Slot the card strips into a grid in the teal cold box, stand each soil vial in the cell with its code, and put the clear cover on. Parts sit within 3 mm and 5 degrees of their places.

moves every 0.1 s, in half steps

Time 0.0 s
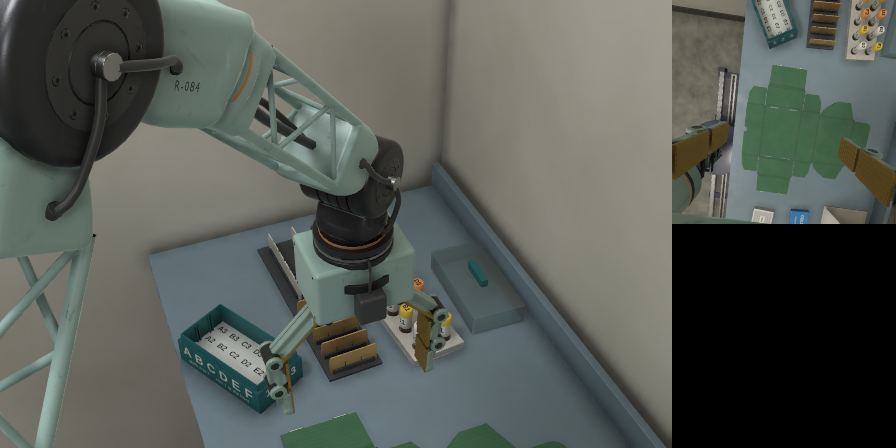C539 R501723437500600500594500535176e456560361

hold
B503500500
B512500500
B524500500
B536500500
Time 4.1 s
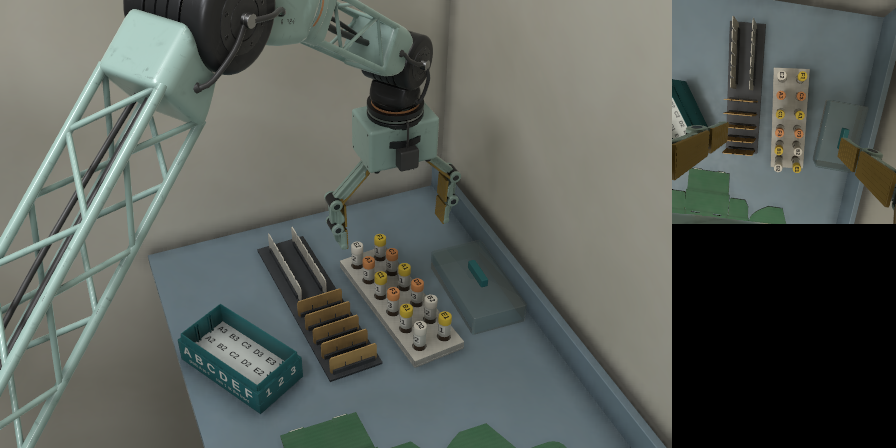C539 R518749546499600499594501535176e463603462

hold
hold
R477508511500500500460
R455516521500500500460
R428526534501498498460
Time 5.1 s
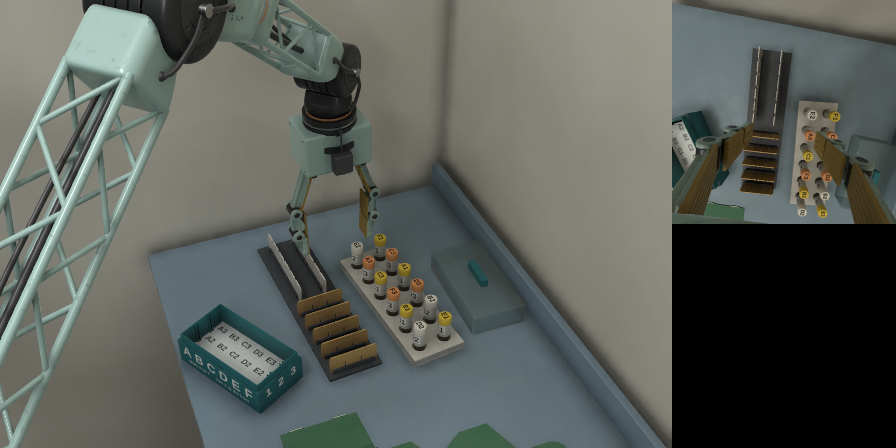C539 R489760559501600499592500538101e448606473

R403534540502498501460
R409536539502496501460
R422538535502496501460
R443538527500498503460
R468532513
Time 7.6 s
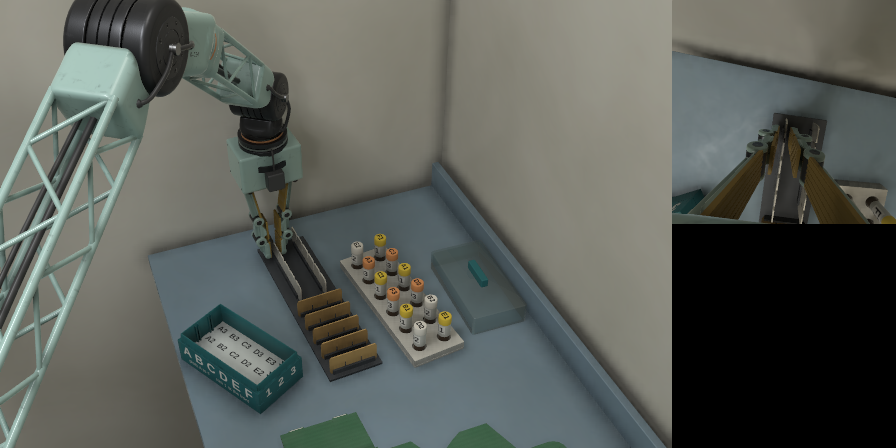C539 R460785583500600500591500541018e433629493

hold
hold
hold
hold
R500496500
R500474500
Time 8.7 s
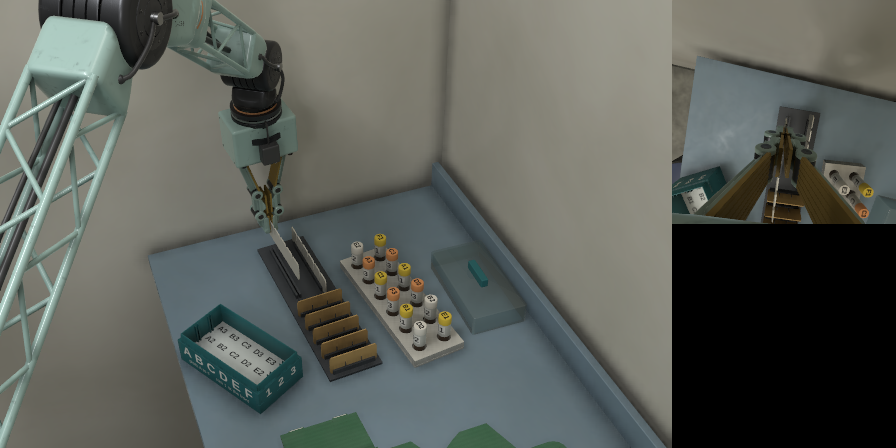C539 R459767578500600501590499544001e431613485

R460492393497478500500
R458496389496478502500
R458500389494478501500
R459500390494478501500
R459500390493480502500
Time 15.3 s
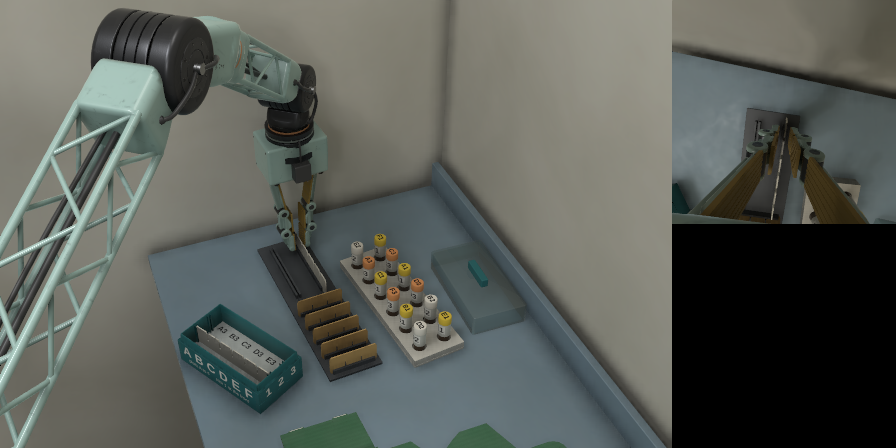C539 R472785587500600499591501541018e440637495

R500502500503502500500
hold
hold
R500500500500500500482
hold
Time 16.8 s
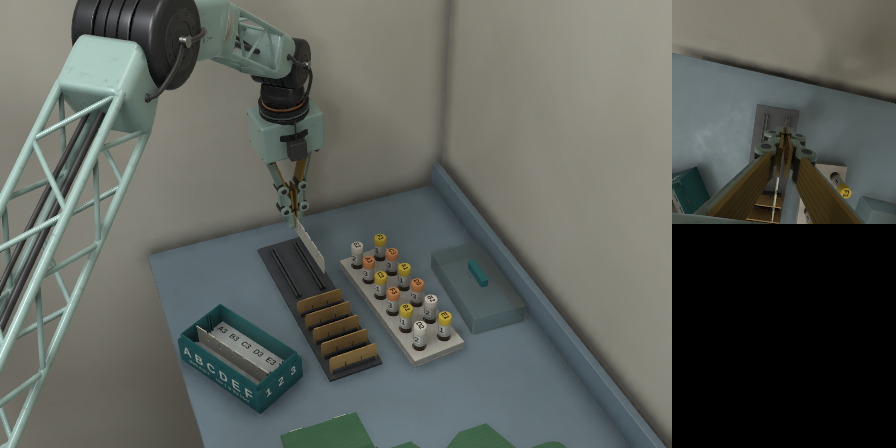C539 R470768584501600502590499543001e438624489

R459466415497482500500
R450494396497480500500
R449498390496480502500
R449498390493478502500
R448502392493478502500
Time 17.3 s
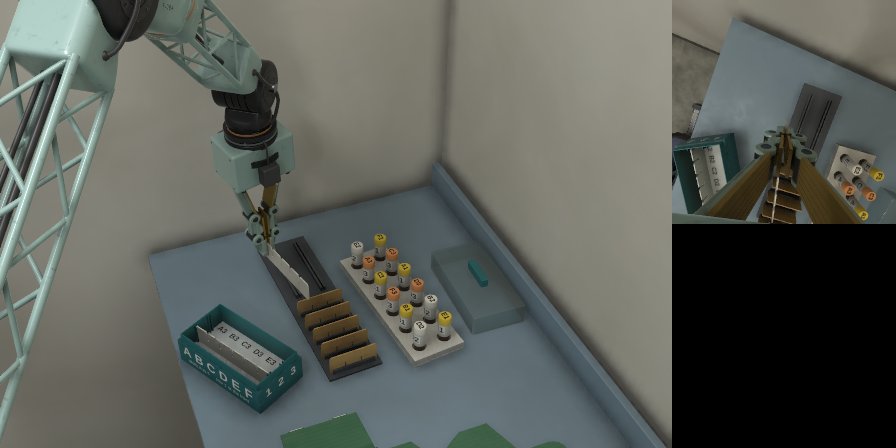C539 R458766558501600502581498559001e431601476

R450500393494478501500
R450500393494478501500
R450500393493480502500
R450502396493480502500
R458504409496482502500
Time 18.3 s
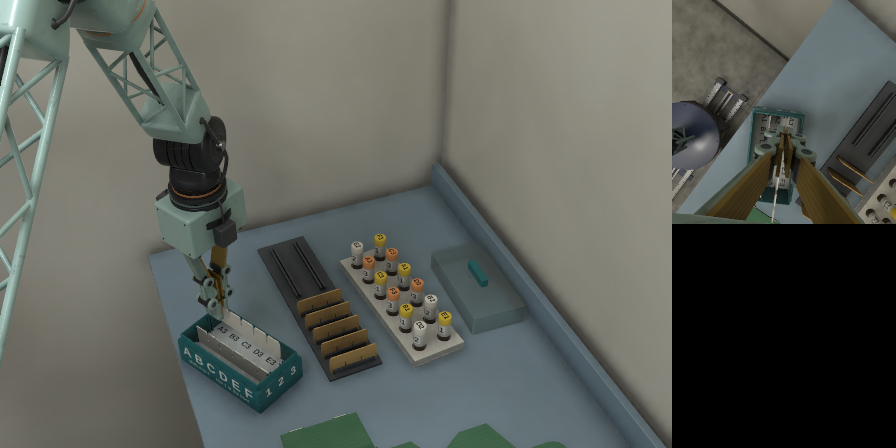C539 R441769522500600500564500576001e423584462

hold
R500502500500498500500
hold
hold
R502514501
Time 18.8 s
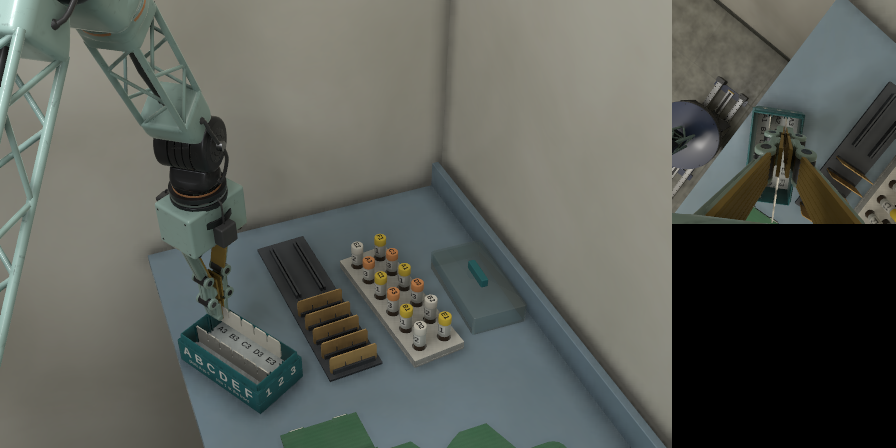C539 R441769522500600500564500577001e423584462

R502526501
R502536501
R500534500
R500536500
R500534500
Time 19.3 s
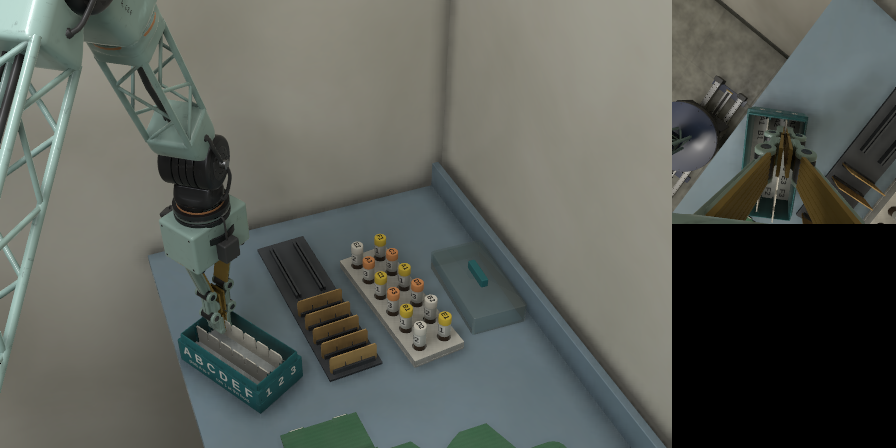C539 R441778522500600500564500577001e425590467

R500526500
R500520500
hold
hold
hold
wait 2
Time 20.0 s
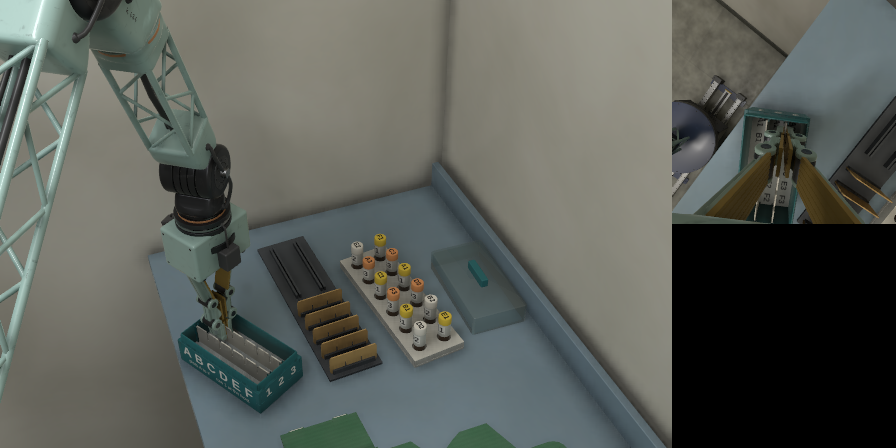C539 R441781522500600500564500577001e426592470

R500502500500500500510
hold
hold
hold
R500488500
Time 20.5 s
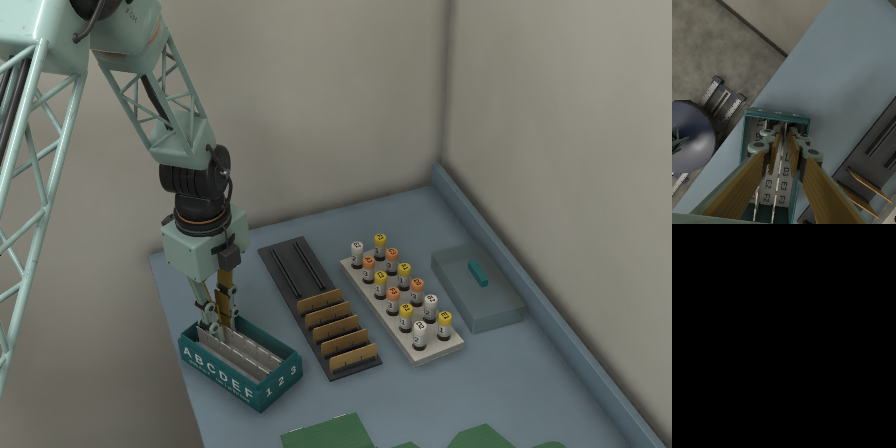C539 R441781522500600500564500577015e426592470

R500464500
R506440502497508500500
R517432507494524501500
R531448515489538502500
R540474520486550502500
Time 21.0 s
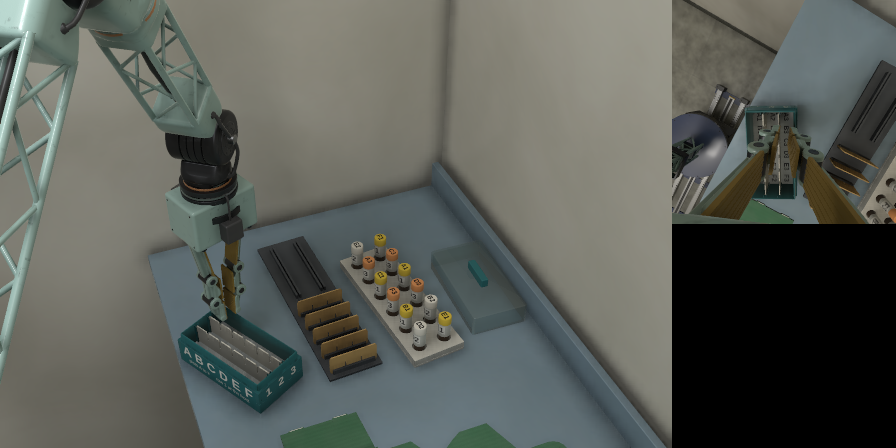C539 R446768524499600496577503563016e426586464

R545498523483556503500
R545506523483560503500
R548504523483560503500
R546502522484560501500
R546504522484558501500
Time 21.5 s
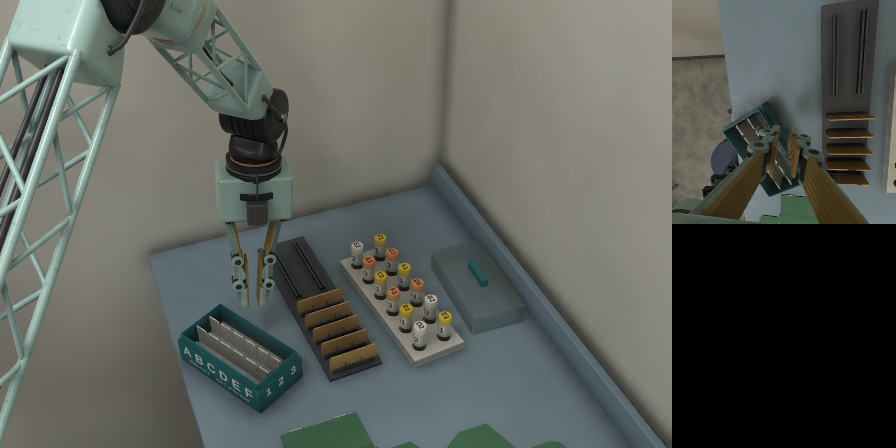C539 R457768530491598483598511513016e435596470

R545506523486558502500
R545504523486558502500
R546504522486558502500
R545504523487558500500
R546504522487558500500
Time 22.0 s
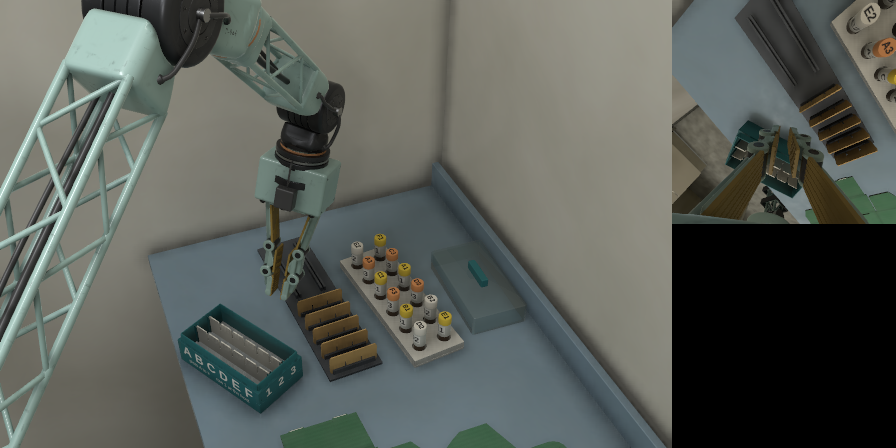C539 R469769536479595478591511460016e448609475

R545504520486560502500
R546504522486560502500
R545506523486558502500
R545504523486556502500
R542510521488552503500
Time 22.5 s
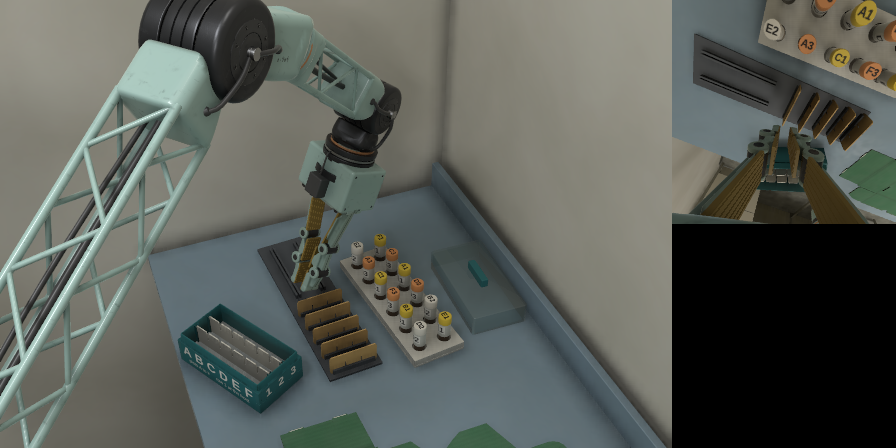C539 R481770542466592479558503419016e461621477

R535516516490546503500
R523520512494532501500
R512522507497518500500
R503518502
hold
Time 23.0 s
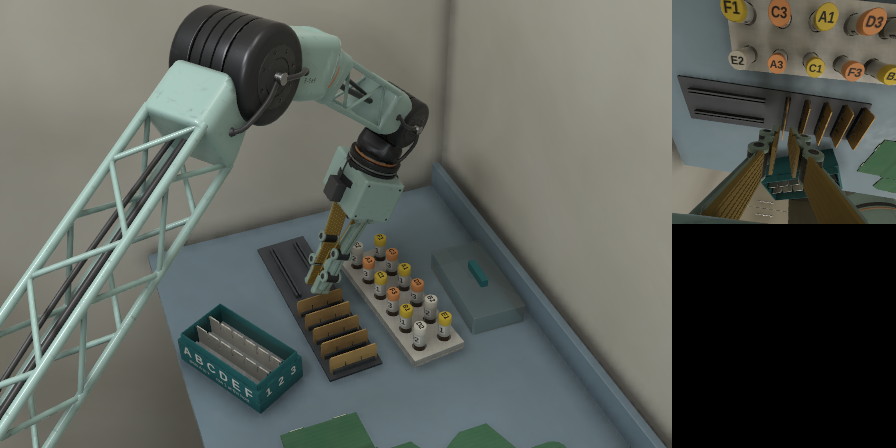C539 R485774544461590482541500409016e468629477

R500502500
R500500500501500498500
hold
hold
hold
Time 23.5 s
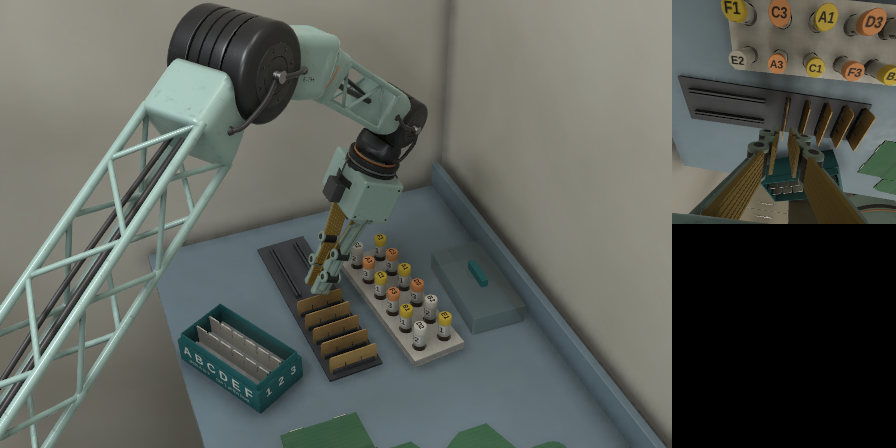C539 R485774544461591483541500409016e468628477

R500510500
R497520500
R497528500
R498526499
R500518500
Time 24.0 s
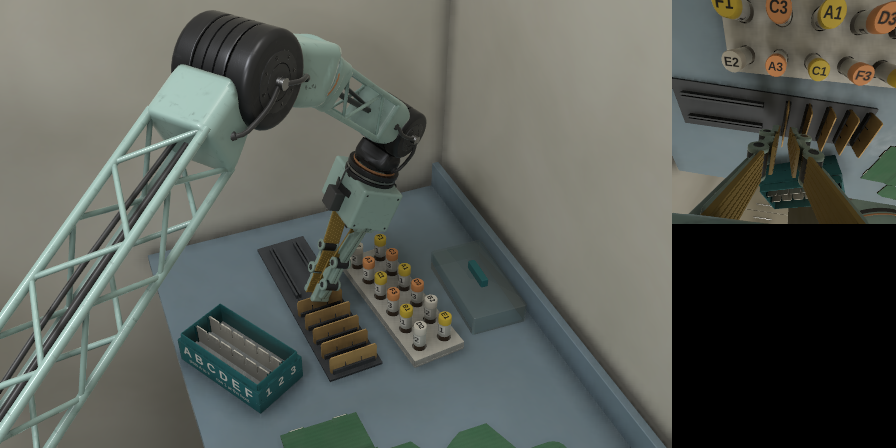C539 R485780544461590483541500409016e468631479

hold
hold
hold
R500500500500502500484
hold
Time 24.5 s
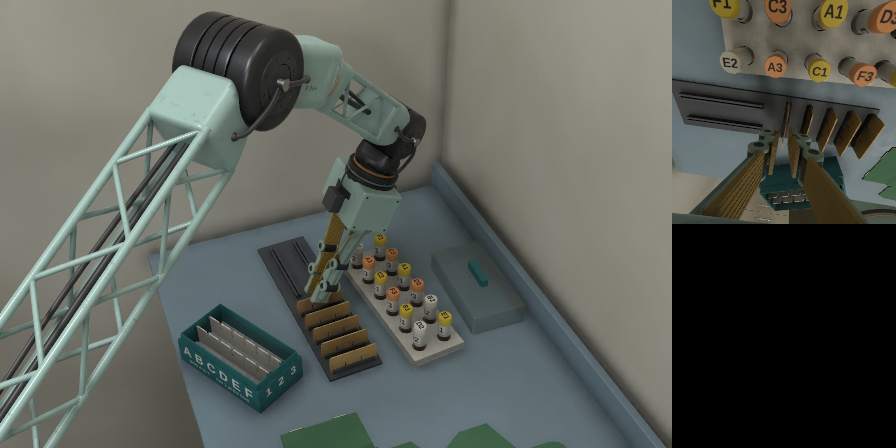C539 R485780544461591483540500408016e468632479

R501500498500500500500
hold
R500500500
hold
R500496500
R500476500
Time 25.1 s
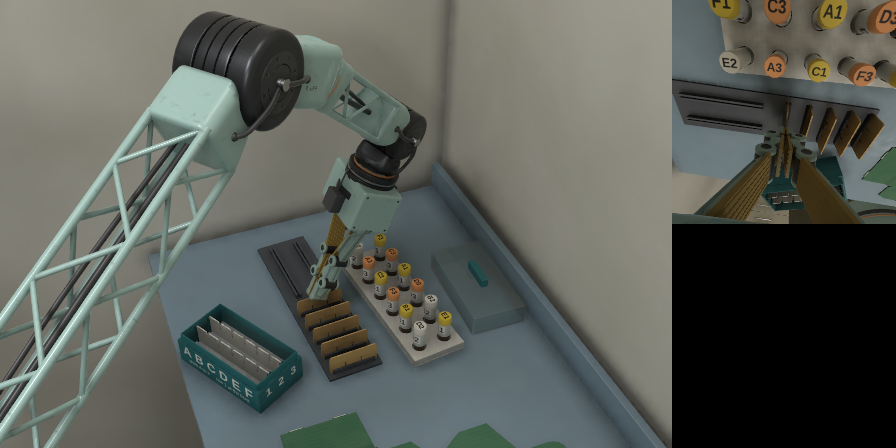C539 R485780544461591483540500408001e468631479

R500452500
R497422498
R488412493500496500500
R458426479497486500500
R429458465497478500500
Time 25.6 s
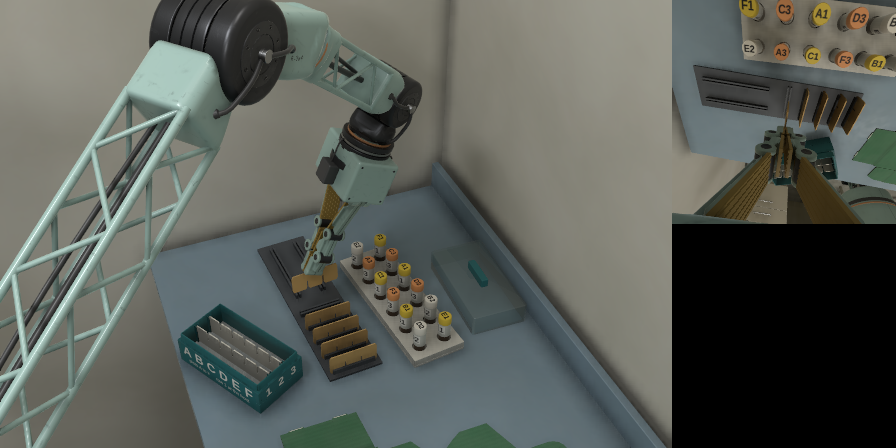C539 R481762542462591483543501410001e463618473

R408486452497474500500
R404494449497472500500
R404500449497472500500
R402500450496470502500
R404500449496472502500
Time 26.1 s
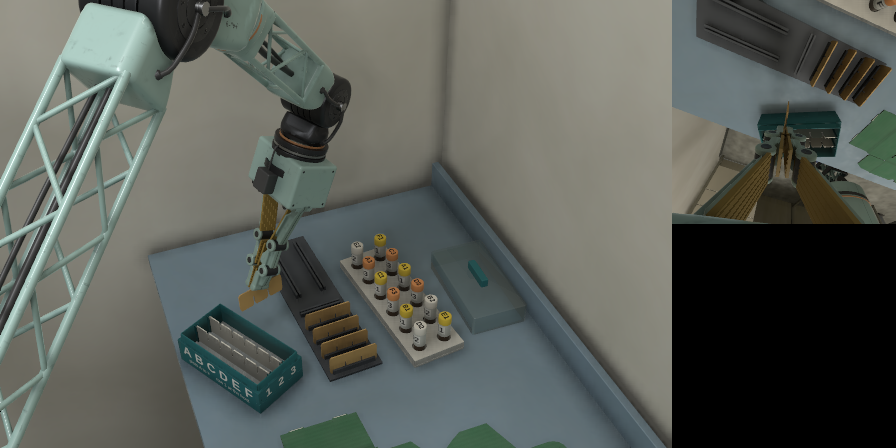C539 R457760529468591474564500423001e447604472

R411500452496474502500
R424504459499478502500
R439508468499482502500
R464514481498488503500
R485516494
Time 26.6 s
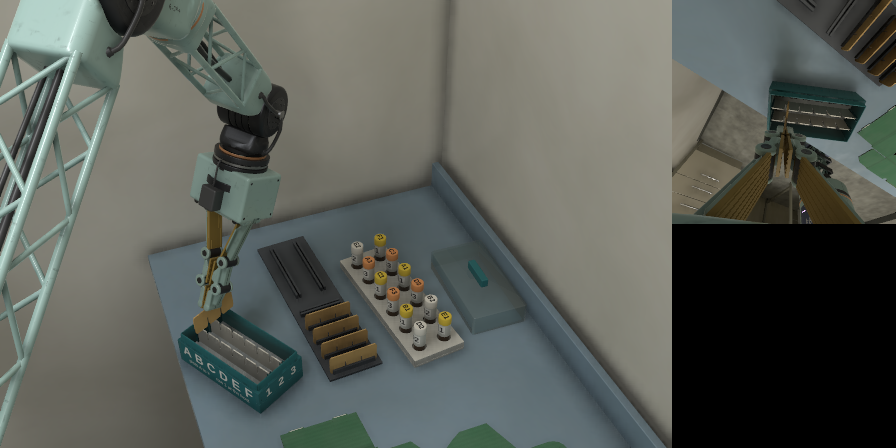C539 R439762520474591468577500436001e434598472

R498512499
R500506500
hold
hold
R500514500
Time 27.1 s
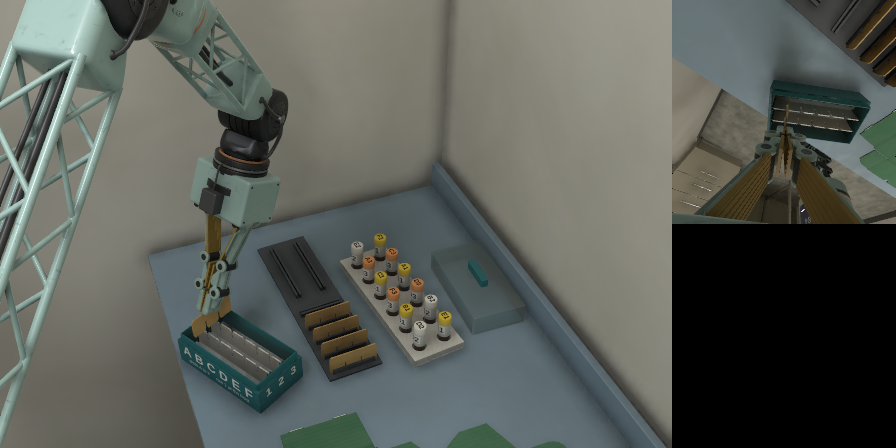C539 R439763520473591467577500436001e435599473

R500526500
R500536500
R500534500
R500534500
R500534500
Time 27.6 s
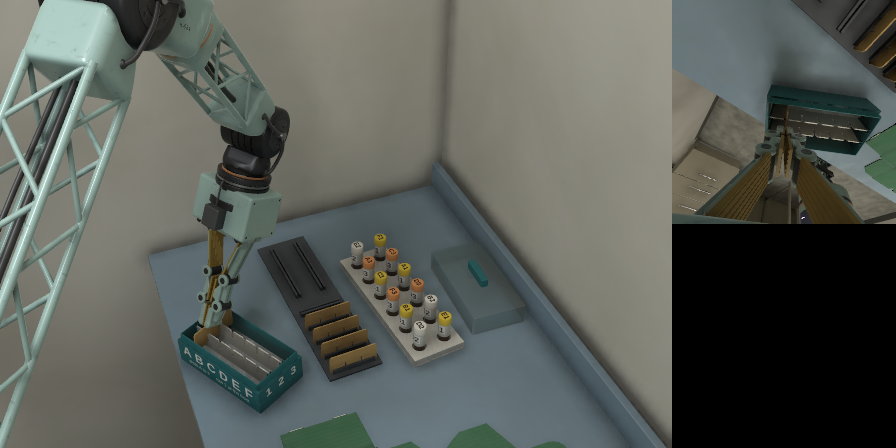C539 R439772520473590467577500436001e436604476

R500528500
R500520500
R500510500
hold
hold
R500502500501500498510
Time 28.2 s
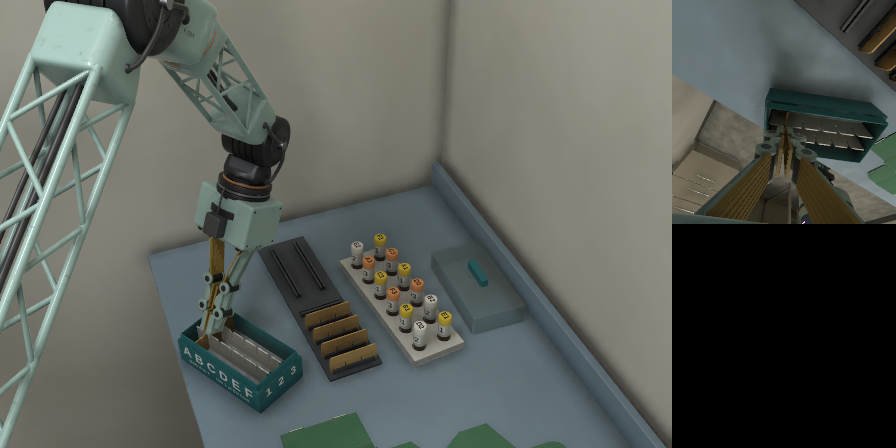C539 R439776520473590467577500436001e437607478

hold
hold
hold
hold
hold
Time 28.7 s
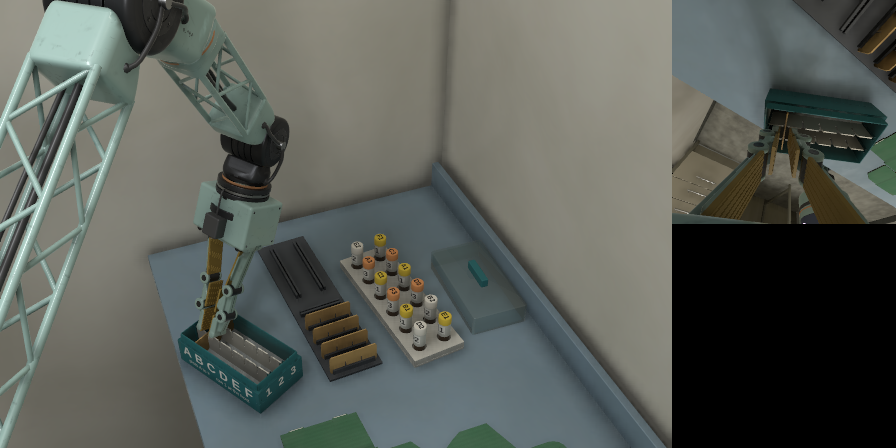C539 R439776520473591468577500436016e437607478

R501490498
R503466500500502500500
R524456508500508500500
R562464521500516500500
R593486529499522502500
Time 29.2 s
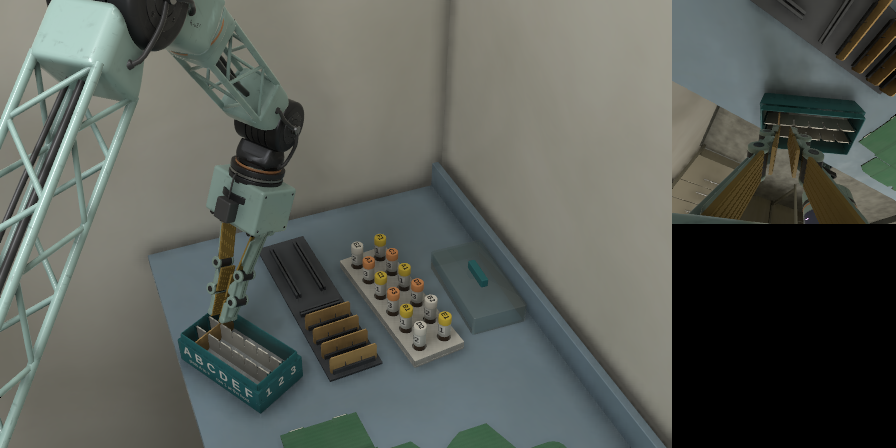C539 R447768522471591470572500430016e439604475

R605500530499526502500
R606506531499528502500
R607508534500530500500
R607508534501530498500
R605506533501528498500
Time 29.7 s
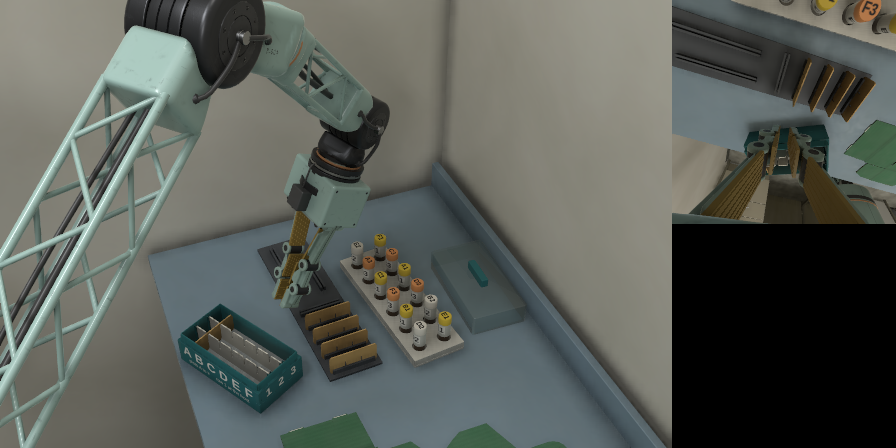C539 R474769531464590477552499415016e459614473

R595512530501524498500
R578520525501520498500
R553524516502514497500
R527526507
R506518502
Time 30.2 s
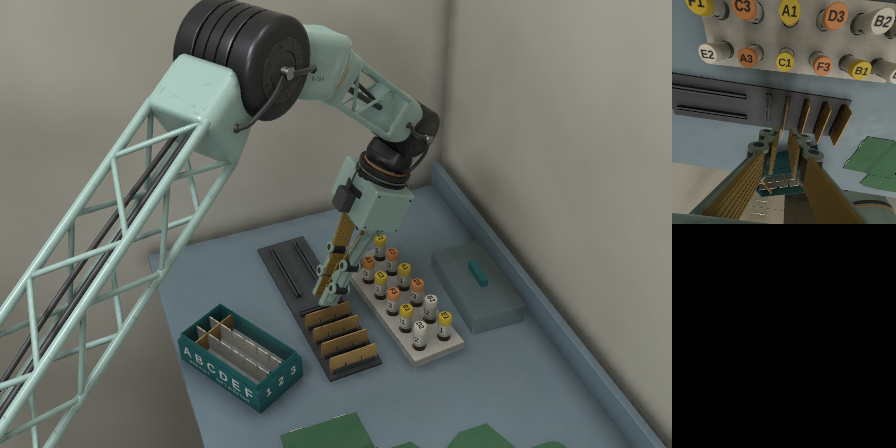C539 R489774535461590482541499409016e471624473

R499510502
hold
hold
R500510500500502500500
R497520500
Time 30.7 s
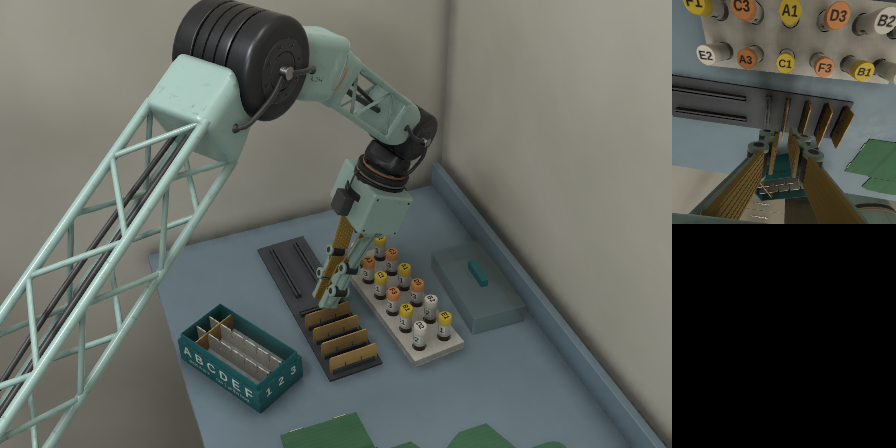C539 R489776535462591482541499409016e470625473

R498528499
R498526499
R500516500
hold
hold
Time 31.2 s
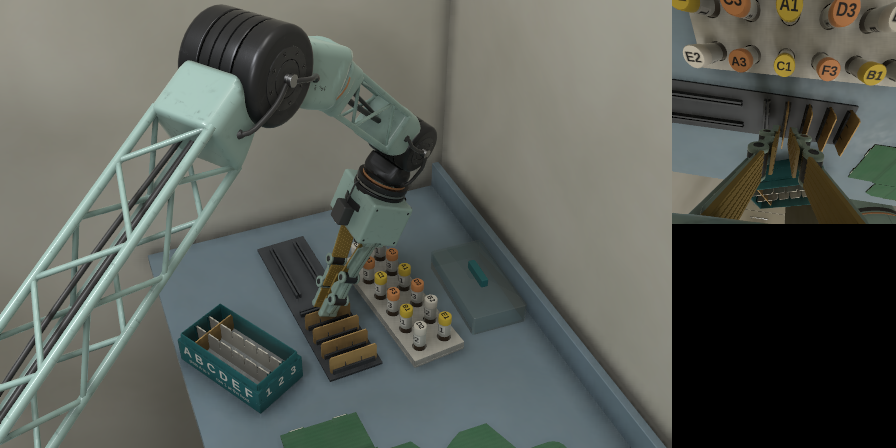C539 R488780535461591482540499409016e471628475

hold
R500502500500500500484
hold
hold
hold
hold
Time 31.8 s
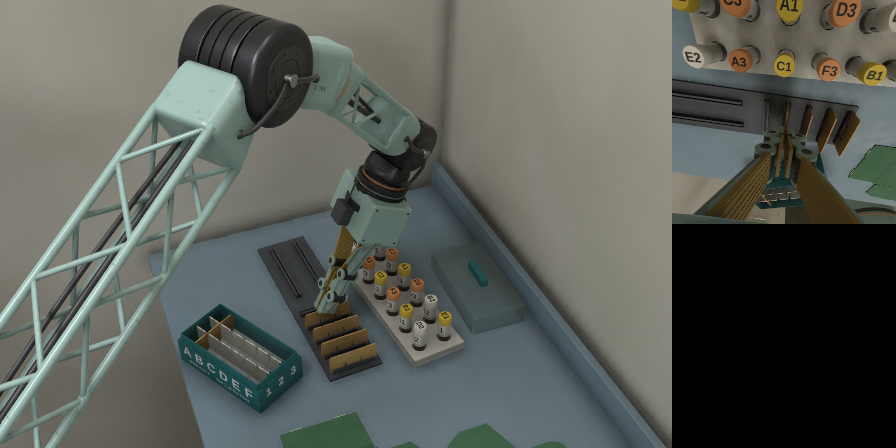C539 R488780535461591482540500409001e471628475

hold
R500494500
R500472500
R498444499
R492416497500498500500
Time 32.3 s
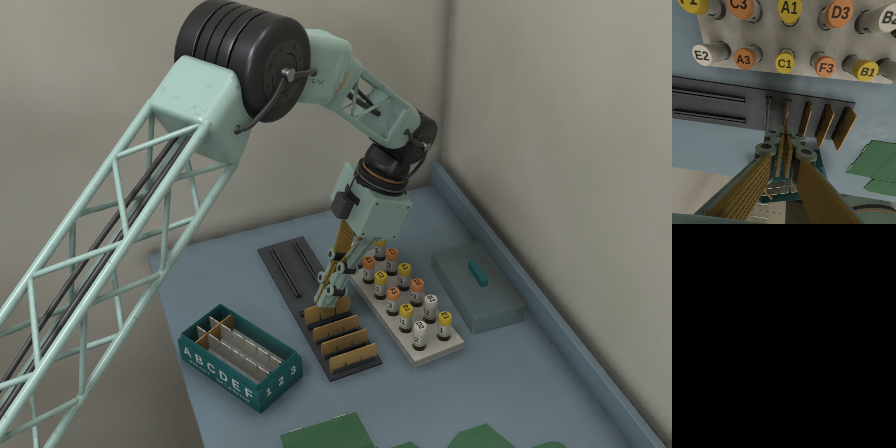C539 R488775535462591483540500408001e470624473

R477406491500492500500
R443428476499482502500
R411466459497474500500
R394494452497468500500
R391498449497466500500
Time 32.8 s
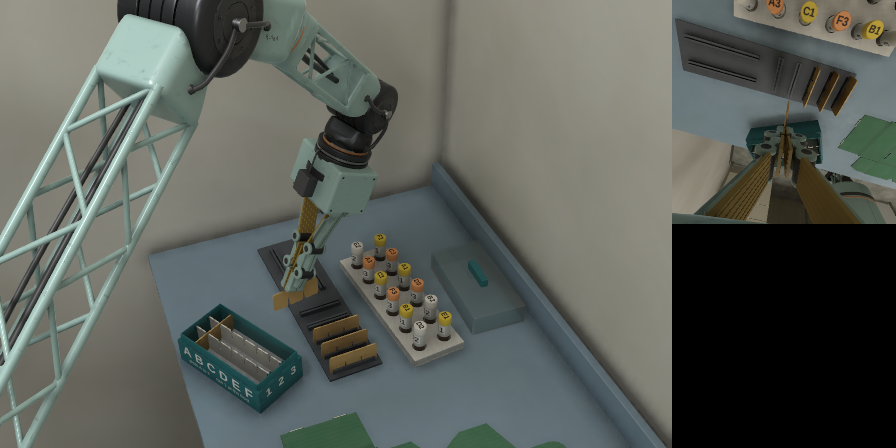C539 R472760528465591478555501416001e457606468

R391498449496466502500
R395500450496466502500
R408502457496470502500
R425506464496476502500
R453514480498486503500
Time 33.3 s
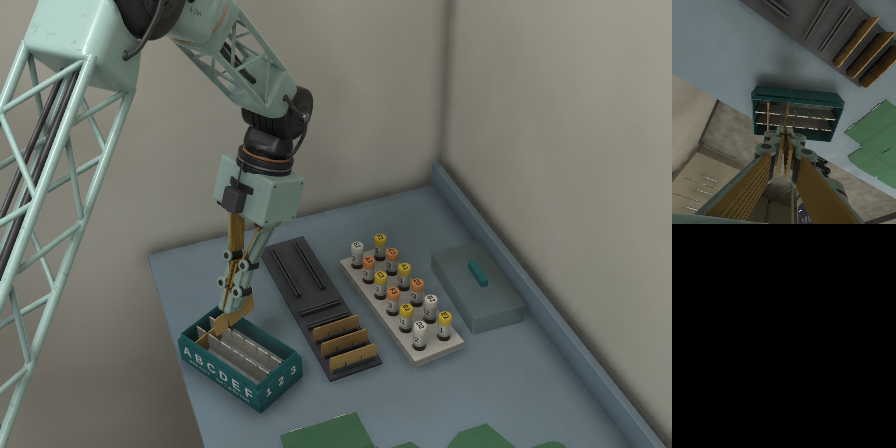C539 R448761516473591469575499434001e439597469

R479520492
R497514498
hold
hold
hold
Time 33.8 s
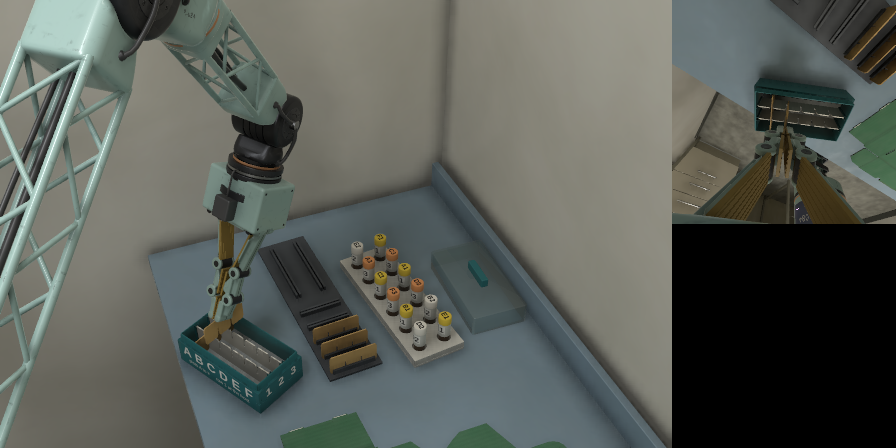C539 R445763515473591468577500436001e439598470

R500516500
R499528502
R499536502
R500534500
R500534500
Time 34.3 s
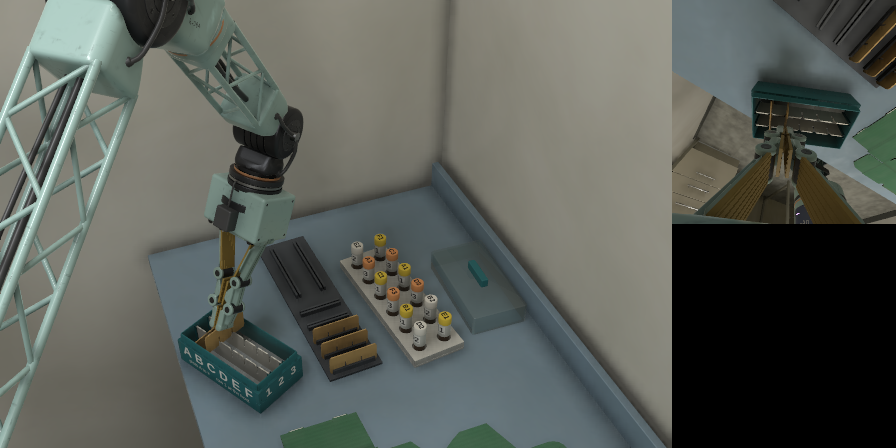C539 R445769515473590467577500436001e440602473

R500534500
R500528500
R500522500
R500510500
hold
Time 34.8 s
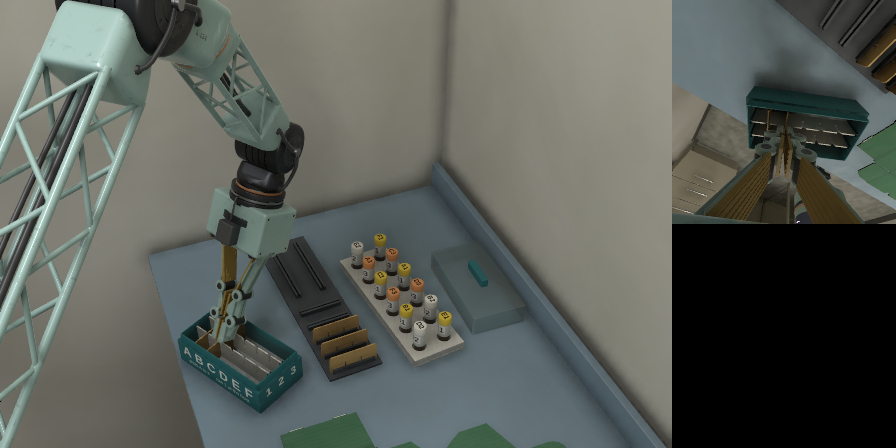C539 R445776515473590467577500436001e441606476

hold
R500502500500500500510
hold
hold
hold
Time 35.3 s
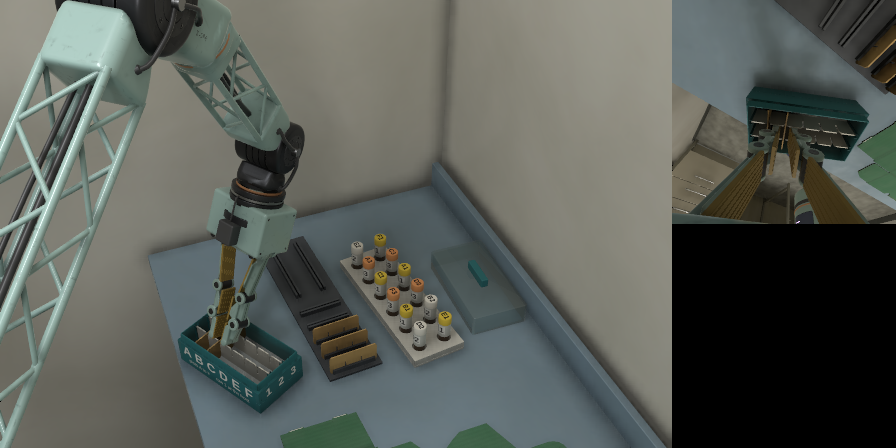C539 R445776515473590467577500436016e441606476

R500496500
R503478500
R509460502500502500500
R540460510500510500500
R574476517500520500500
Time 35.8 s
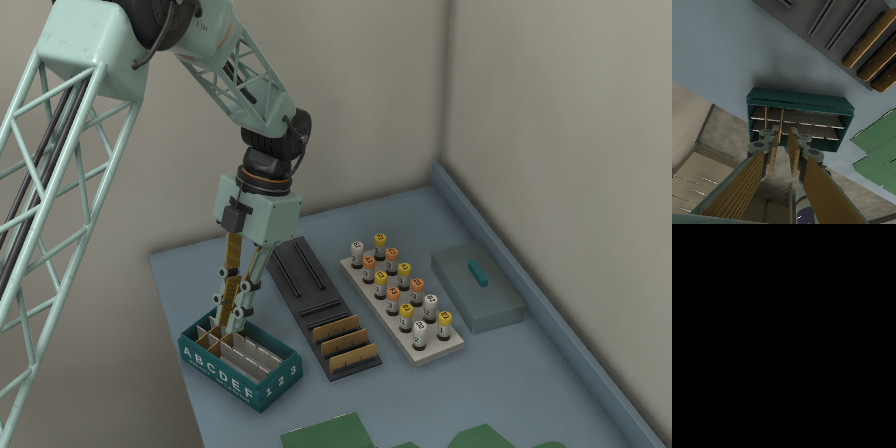C539 R450769517472591469574500432016e442602473

R598494523500526500500
R602502523499528502500
R604506524500528500500
R605508526500530500500
R602506523501528498500
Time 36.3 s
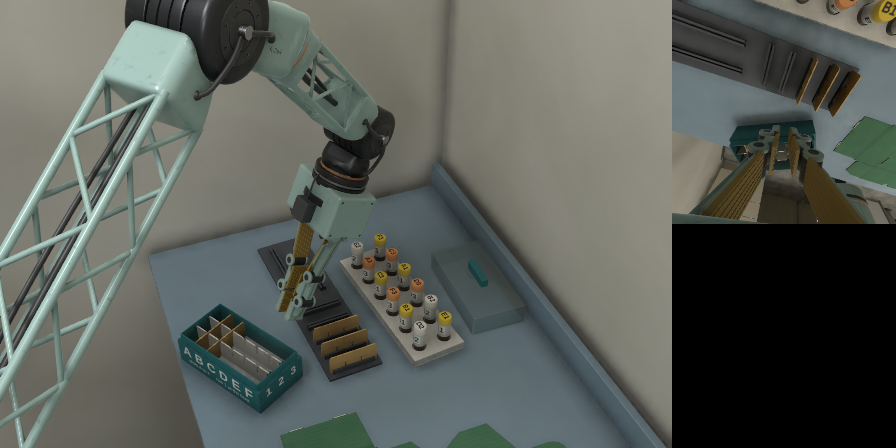C539 R476769523464590476554500416016e460611470

R599510524501526498500
R580516519501522498500
R561522515501518498500
R534526508502510497500
R513520502
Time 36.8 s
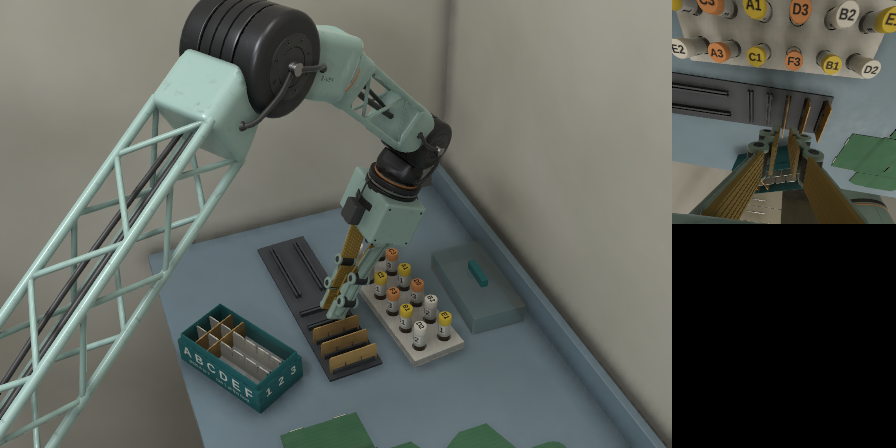C539 R493773526461590482541500409016e473620468

R500514500
hold
hold
hold
R500510500500502500500
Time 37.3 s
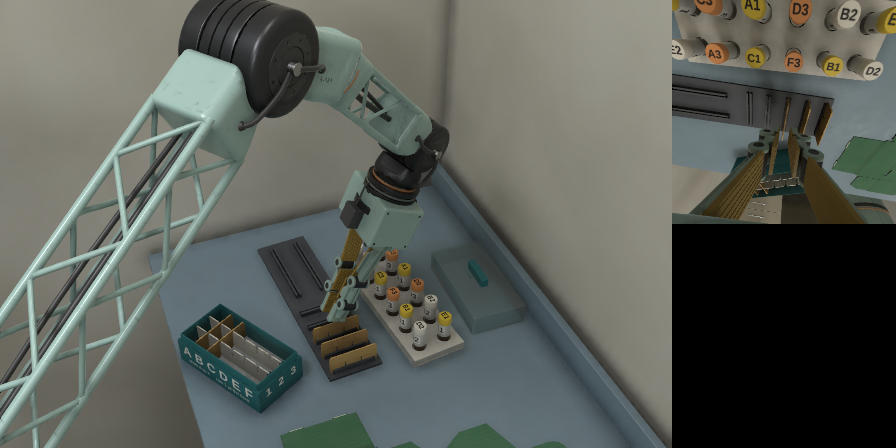C539 R492775527462591483541500409016e473621469

R497520500
R498528499
R500526500
R502516501
hold
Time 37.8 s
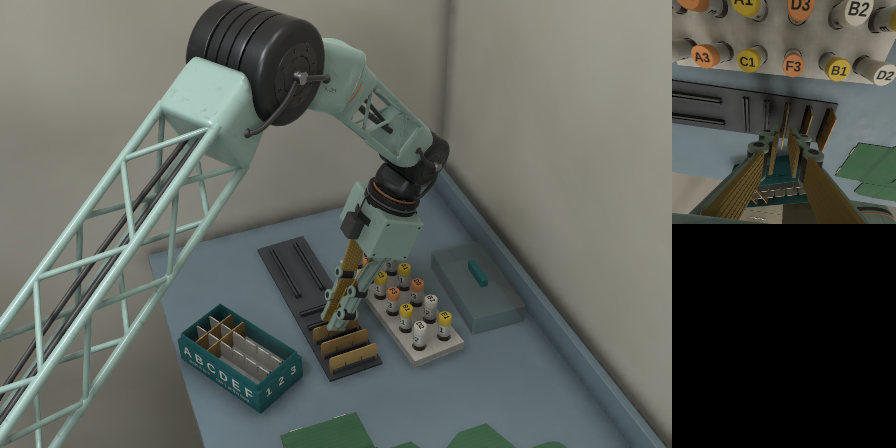C539 R492780527461590483540500408016e475624470

hold
hold
R500500500500500500484
hold
hold
hold
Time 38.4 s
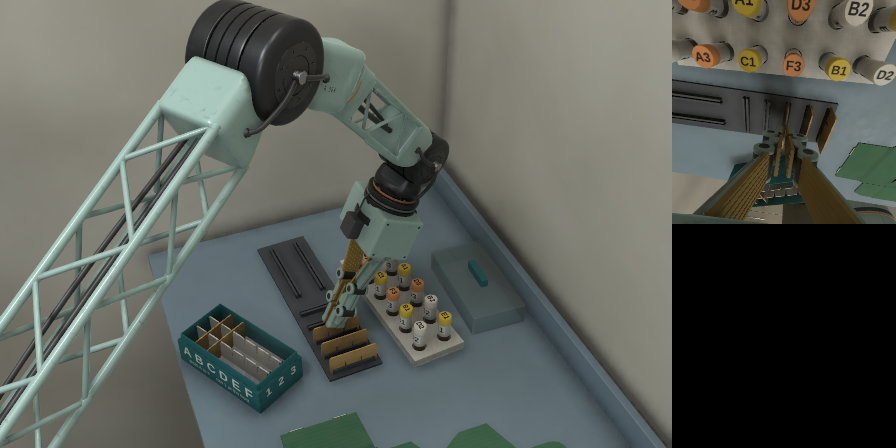C539 R492780527461591483540500408001e475624470

R500496500
R500474500
R498448499
R494418498500498500500
R482408494500494500500
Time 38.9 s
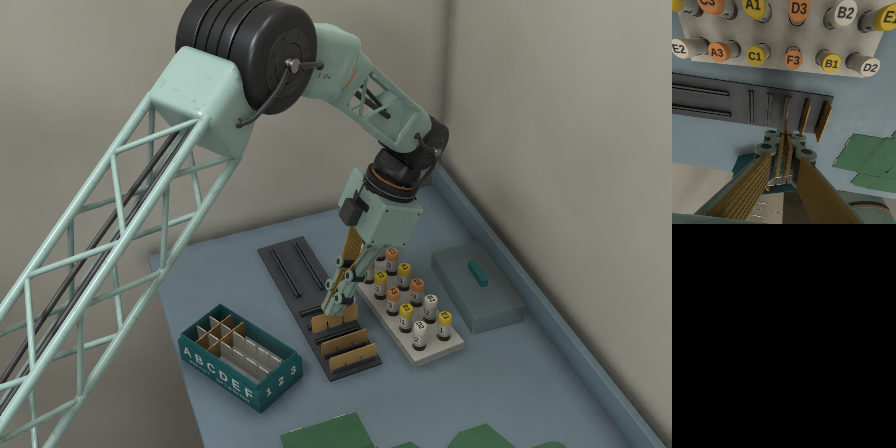C539 R492771526462591484540500409001e472617467

R450428480497482500500
R415462467497472500500
R394490462497466500500
R391496459496466502500
R394500459496466502500
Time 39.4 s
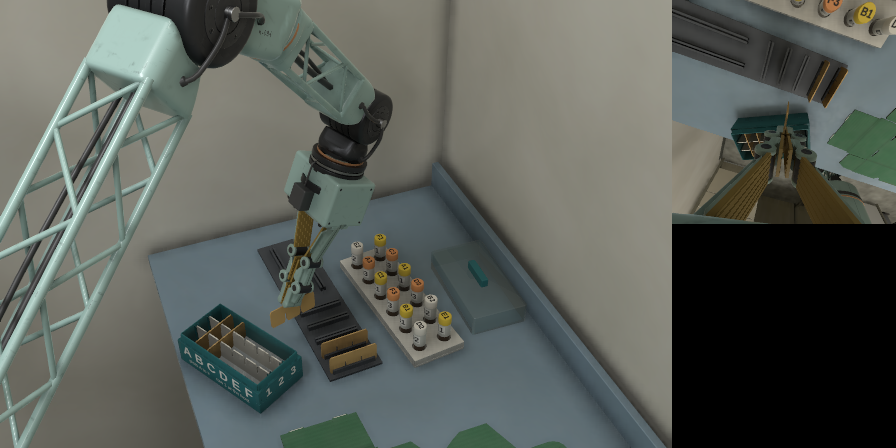C539 R471760519467591476560500420001e456602465

R398502460498466503500
R410502463499470502500
R429506472499478502500
R457514483498488503500
R482520494498494503500
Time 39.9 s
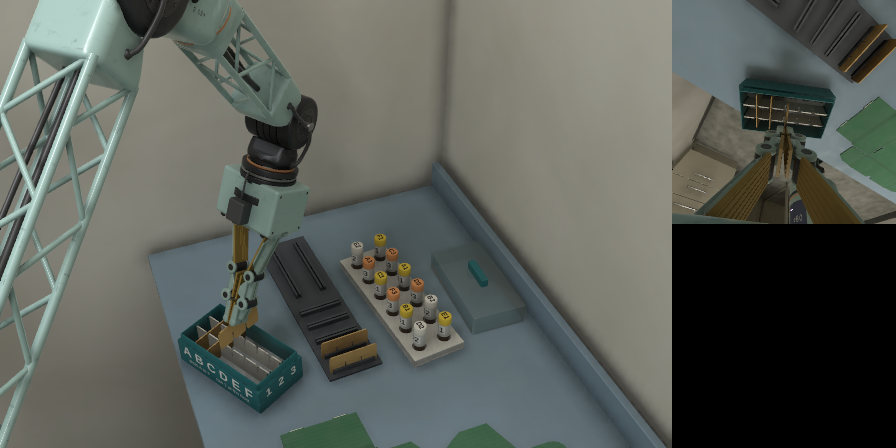C539 R451762510474591468576500436001e442595466

R496514499
hold
hold
R502500501
hold
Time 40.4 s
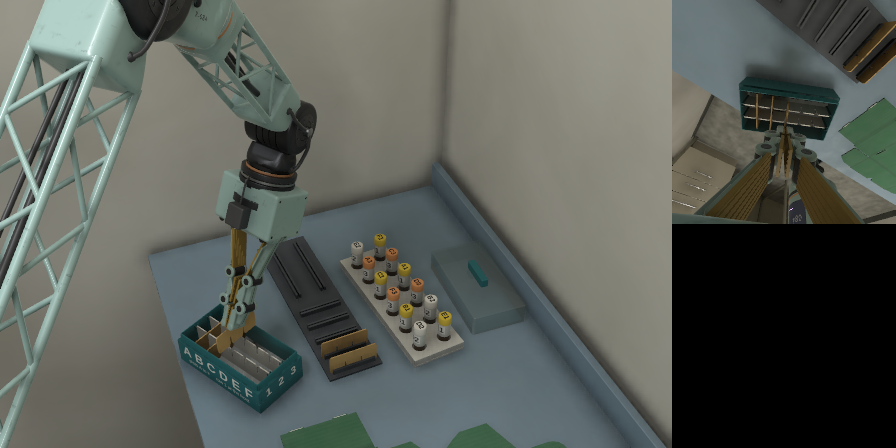C539 R451763510473591468577500436001e442597468

hold
R500514500
R500526500
R500536500
R500534500
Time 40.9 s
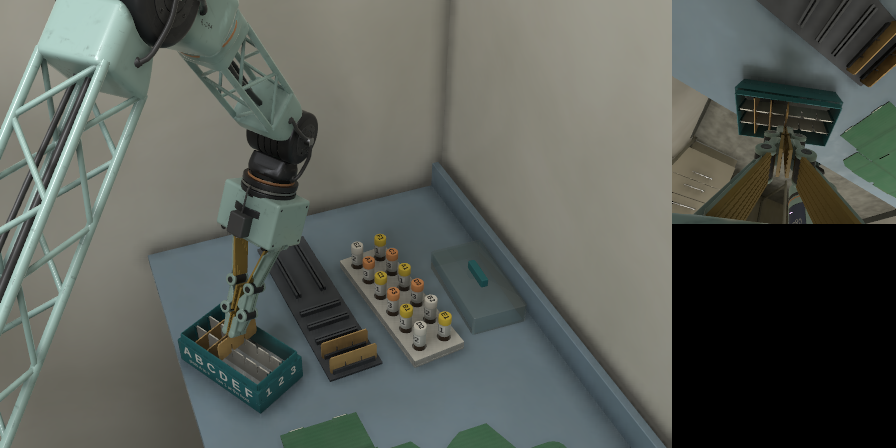C539 R451769510473590467577500436001e443600470

R500536500
R500534500
R500528500
R500520500
R500510500
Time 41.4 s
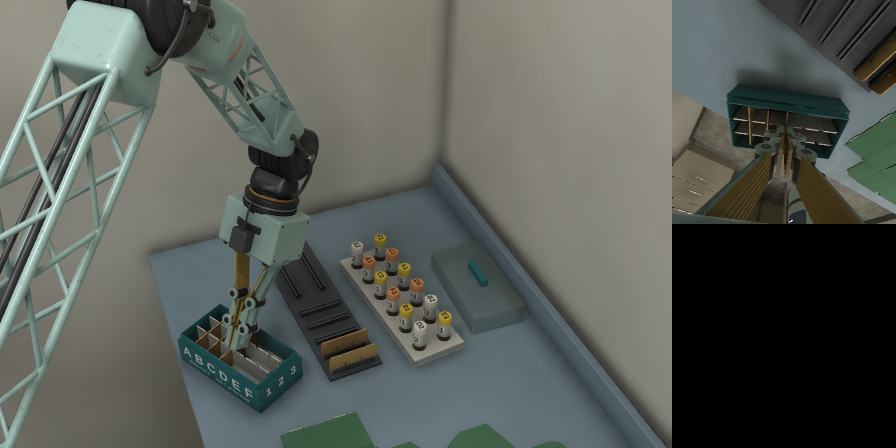C539 R451776510473590467577500436001e445605473

hold
hold
R500502500501500498510
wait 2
R500502500500500500500
R500502500
